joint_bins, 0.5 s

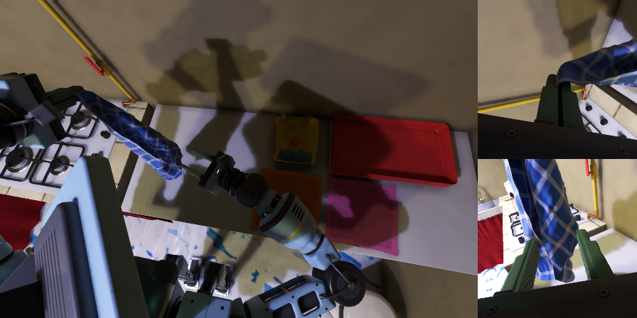R joints 84 63 -50 128 112 -24 -29, 473 -107 307, 34 93 -10, 94 -34 0, 45. L joints 163 19 -76 93 80 -100 -18, 495 52 575, 82 0 -58, -58 0 -82, 2. Torso joints 383. Base. Camera 280 -347 898, 33 16 -93, 16 -98 -11

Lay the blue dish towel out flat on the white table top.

112 128 131 132 132 130 112 83 128 128 128 128 128 128 128 7 128 128 128 128
